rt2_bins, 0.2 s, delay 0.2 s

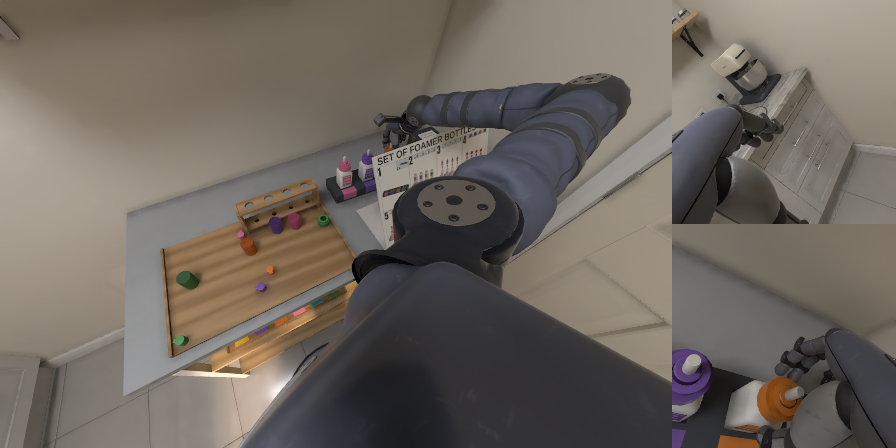R 332 -717 128, -1 0 -100, 69 -72 -1, 51, tips 15 14 124, 24 80 125, 6 80 125, -10 40 65, -21 39 59. L 429 419 316, 32 11 -94, -88 -32 -34, 96, tips 15 12 123, 21 -106 124, 4 -106 125, -13 -107 122, -28 -104 102. Base. Head -54 55. Camera 92 -59 633, 34 -46 -82, -81 -59 0

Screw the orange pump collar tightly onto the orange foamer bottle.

0 128 127 129 126 128 166 120 128 128 128 128 128 128 128 128 128 128 128 128 128 128 128 128 128 128 128 128 128 0 128 128 128 128 128 128 128 128 128 128 128 128 128 128 128 128 128 128 128 128
